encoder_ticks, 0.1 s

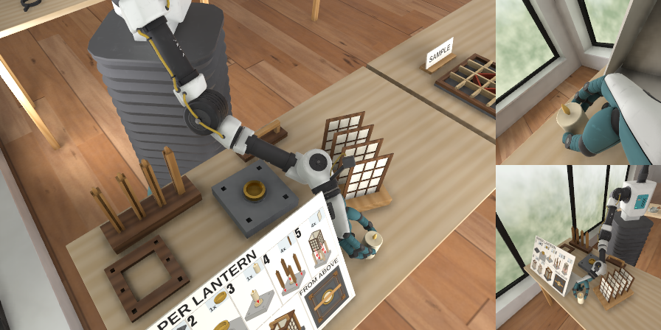R joints 26 20 47 -52 -40 156, 594 -548 57, 82 -22 -53, -26 -97 0, 38, tips 15 18 125, 24 71 126, 7 71 126, -10 40 66, -21 39 60. Torso joints 368. Base. Camera 378 -943 833, -10 61 -79, 99 12 -3
2339,2280,2580,1456,1592,3824,38,15,18,125,24,71,126,7,71,126,-10,40,66,-21,39,60,368,0,0,2048

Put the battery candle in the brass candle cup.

2339,2280,2580,1456,1593,3824,22,16,33,122,23,67,124,7,68,124,-10,40,63,-21,39,58,367,0,0,2048
